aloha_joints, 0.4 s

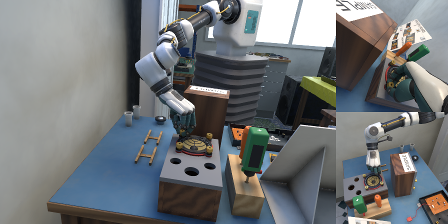R joints 12 65 53 101 -73 -76, 364 -634 135, 4 3 -100, 82 57 5, 3, tips 15 39 123, 23 58 124, 6 57 125, -9 40 64, -21 39 58. Torso joints 440. Base. Camera 879 -1057 456, -76 54 -36, 55 83 7
[0.217, 1.138, 0.928, 1.766, -1.268, -1.320, 0.03, 0.015, 0.039, 0.123, 0.023, 0.058, 0.124, 0.006, 0.057, 0.125, -0.009, 0.040, 0.064, -0.021, 0.039, 0.058, 0.440, 0.000, 0.000, 0.000]

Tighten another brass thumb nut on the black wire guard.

[-0.158, 1.305, 1.191, 1.977, -0.854, -1.006, 0.00, 0.018, 0.053, 0.118, 0.022, 0.051, 0.123, 0.006, 0.048, 0.121, -0.009, 0.040, 0.061, -0.020, 0.040, 0.055, 0.440, 0.000, 0.000, 0.000]
